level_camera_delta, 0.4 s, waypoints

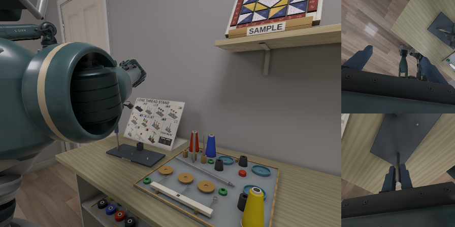R -298 282 859, -1 100 0, 27 0 -96, 12. L -582 -14 849, 0 100 0, 98 0 -20, 110. Base. Camera 1217, 0 22 98, 100 1 0

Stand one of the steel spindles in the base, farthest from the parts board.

R503502500499599501488 L501500500 B500500500
